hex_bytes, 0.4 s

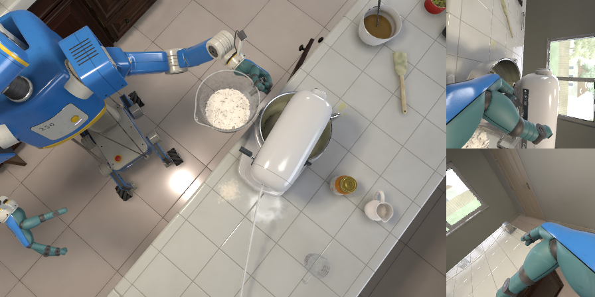R -459 902 -92, 92 40 4, -5 21 -98, 96, tips 15 -12 123, 21 106 124, 4 106 125. L 135 912 314, 30 -34 -89, -76 -65 -1, 24, tips 34 2 123, 16 -35 63, 3 -37 65. Base. Camera 1229, 0 99 16, 100 0 0

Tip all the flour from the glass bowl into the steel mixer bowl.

800800800800800800000800800800800800800800800800C5D6F26AF8AD86A8D9C48800800800800800800800800800800800800
